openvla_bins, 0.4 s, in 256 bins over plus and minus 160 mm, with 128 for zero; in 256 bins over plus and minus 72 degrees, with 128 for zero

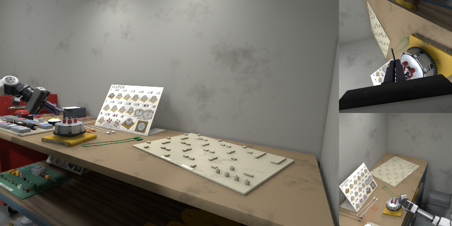R -500 -6 955, 85 51 13, -52 85 8, 4. Base. Camera 299, 4 -99 -14

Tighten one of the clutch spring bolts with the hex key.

119 127 130 127 149 131 1 128 128 128
